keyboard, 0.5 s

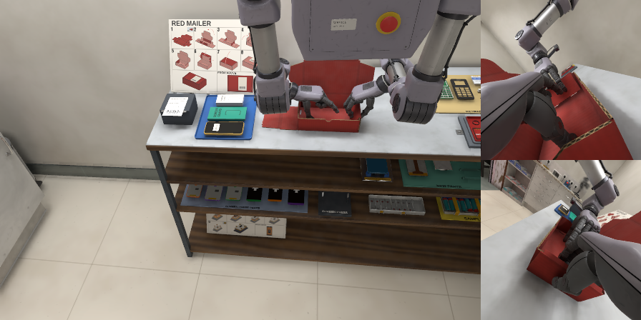R 344 946 1131, -14 99 3, -98 -14 16, 19, tips 13 28 124, 22 63 124, 5 63 123, -12 43 56, -28 40 51. L 228 948 1153, 49 87 -8, -86 49 12, 57, tips 16 1 123, 25 -97 126, 5 -43 75, -11 -40 66, -27 -38 60. Base. Camera 987, -6 71 70, 100 9 0

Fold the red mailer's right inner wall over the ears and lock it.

R> a1 f1 x11 thumb 2 1 0 index 0 3 1 middle 0 4 3 ring 1 -3 10 little 1 -2 7 L> z13
